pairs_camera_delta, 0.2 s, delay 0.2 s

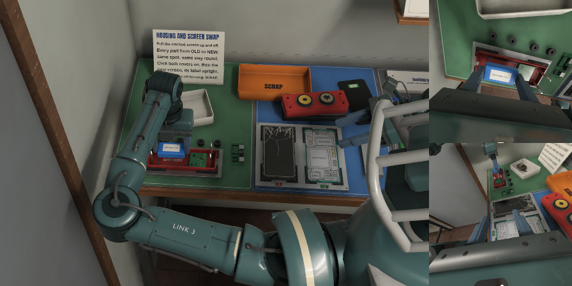R 292 -23 1131, -86 29 43, 6 -77 64, 52. L -106 11 1218, 0 63 78, 100 5 -3, 67. Base. Camera 1010, 0 -63 -77

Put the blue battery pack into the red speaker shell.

R: position x=+0 y=+0 z=+0 | L: position x=+0 y=+18 z=+22 rotation rx=+0.1 ry=-0.1 rz=-0.1 grip=-10
